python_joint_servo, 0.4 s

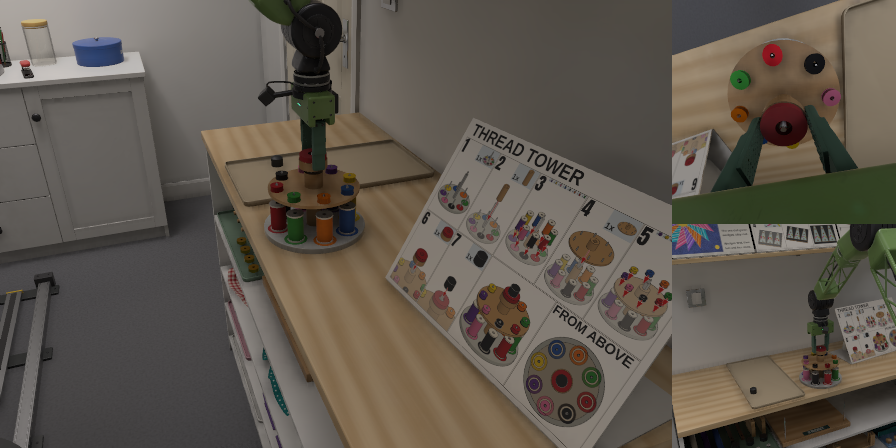R joints 5 38 97 0 46 -3, 876 -73 962, 0 0 -100, 4 100 0, 53. Torso joints 597. Base. Camera 535 -995 1369, 34 81 -48, 92 -39 0
arm.servo_j([0.091, 0.660, 1.691, 0.004, 0.794, -0.049])
arm.gripper.move(0.053)
torso.move(0.597)
base.move(0.000, 0.000, 0.000)

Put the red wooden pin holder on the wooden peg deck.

arm.servo_j([0.091, 0.669, 1.699, 0.004, 0.775, -0.050])
arm.gripper.move(0.043)
